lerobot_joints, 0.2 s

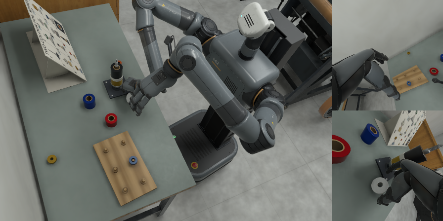R joints 104 68 -115 134 83 -93 149, 431 -235 838, -24 -4 -97, 32 -95 -4, 52, tips 16 0 124, 28 93 125, 6 44 75, -13 40 67. L joints 110 49 -54 79 -101 103 -129, 534 13 1235, 0 0 -100, -100 0 0, 96, tips 17 13 122, 29 -106 123, 6 -107 125, -18 -107 121. Torso joints 555. Base. Camera 870 414 2058, -38 -35 -86, -82 55 14
{"right_j1.pos": 103.6, "right_j2.pos": 68.1, "right_j3.pos": -115.2, "right_j4.pos": 134.1, "right_j5.pos": 82.9, "right_j6.pos": -93.0, "right_j7.pos": 148.6, "right_grip.pos": 54, "right_thumb_x.pos": 16.4, "right_thumb_y.pos": -0.5, "right_thumb_z.pos": 123.8, "right_index_x.pos": 27.8, "right_index_y.pos": 93.0, "right_index_z.pos": 125.0, "right_middle_x.pos": 5.6, "right_middle_y.pos": 43.6, "right_middle_z.pos": 75.0, "right_ring_x.pos": -13.1, "right_ring_y.pos": 40.3, "right_ring_z.pos": 66.9, "left_j1.pos": 110.1, "left_j2.pos": 49.2, "left_j3.pos": -53.9, "left_j4.pos": 78.7, "left_j5.pos": -100.6, "left_j6.pos": 102.8, "left_j7.pos": -128.5, "left_grip.pos": 100, "left_thumb_x.pos": 16.9, "left_thumb_y.pos": 12.6, "left_thumb_z.pos": 122.0, "left_index_x.pos": 29.1, "left_index_y.pos": -106.0, "left_index_z.pos": 123.5, "left_middle_x.pos": 5.6, "left_middle_y.pos": -106.9, "left_middle_z.pos": 124.6, "left_ring_x.pos": -18.0, "left_ring_y.pos": -107.0, "left_ring_z.pos": 121.0, "t1.pos": 554.7, "forward.pos": 0.0, "left.pos": 0.0, "turn_left.pos": 0.0}

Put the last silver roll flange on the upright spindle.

{"right_j1.pos": 102.6, "right_j2.pos": 67.3, "right_j3.pos": -117.6, "right_j4.pos": 133.7, "right_j5.pos": 80.5, "right_j6.pos": -91.0, "right_j7.pos": 149.6, "right_grip.pos": 54, "right_thumb_x.pos": 17.0, "right_thumb_y.pos": 0.6, "right_thumb_z.pos": 123.8, "right_index_x.pos": 27.6, "right_index_y.pos": 91.6, "right_index_z.pos": 124.9, "right_middle_x.pos": 5.6, "right_middle_y.pos": 43.6, "right_middle_z.pos": 75.1, "right_ring_x.pos": -13.1, "right_ring_y.pos": 40.3, "right_ring_z.pos": 67.0, "left_j1.pos": 110.0, "left_j2.pos": 49.2, "left_j3.pos": -53.9, "left_j4.pos": 78.8, "left_j5.pos": -100.6, "left_j6.pos": 102.8, "left_j7.pos": -128.5, "left_grip.pos": 100, "left_thumb_x.pos": 16.8, "left_thumb_y.pos": 12.6, "left_thumb_z.pos": 122.0, "left_index_x.pos": 29.1, "left_index_y.pos": -106.0, "left_index_z.pos": 123.5, "left_middle_x.pos": 5.6, "left_middle_y.pos": -106.9, "left_middle_z.pos": 124.6, "left_ring_x.pos": -18.0, "left_ring_y.pos": -107.0, "left_ring_z.pos": 121.0, "t1.pos": 555.0, "forward.pos": -0.1, "left.pos": -0.1, "turn_left.pos": 0.0}
